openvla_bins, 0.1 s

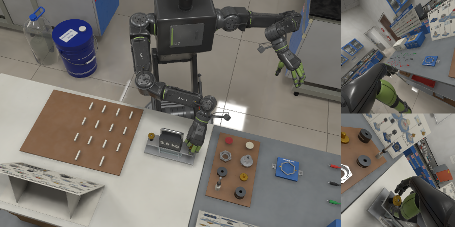R 101 146 1604, -29 50 82, -16 82 -55, 36, tips 15 21 124, 24 72 125, 7 73 125, -10 41 64, -21 39 59. L 530 -157 1611, 14 71 69, -60 -49 63, 96, tips 15 12 123, 21 -106 124, 4 -106 125, -13 -107 122, -28 -104 102. Base. Camera 1510, 2 -56 -83

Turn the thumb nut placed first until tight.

127 128 128 128 120 116 95 128 128 128 128 128 128 128 128 128 128 128 129 128 128 128 128 128 128 128 128 128 255 128 128 128 128 128 128 128 128 128 128 128 128 128 128 128 128 128 128
